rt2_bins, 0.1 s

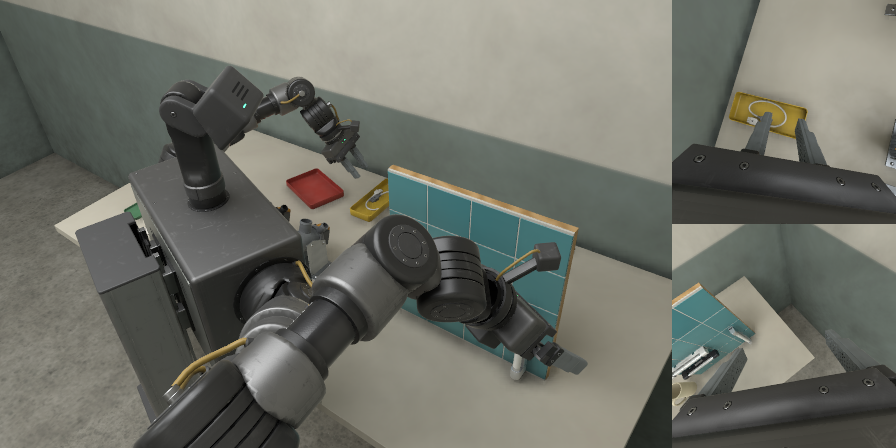R 314 -482 492, 67 -10 -73, -13 -99 1, 110. L 597 446 161, 39 -33 -86, -88 -39 -25, 34. Base. Camera -128 -815 1081, 35 71 -61, 86 -51 -9

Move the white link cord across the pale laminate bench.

0 128 128 128 128 128 128 0 131 128 114 143 141 129 182 128 128 128
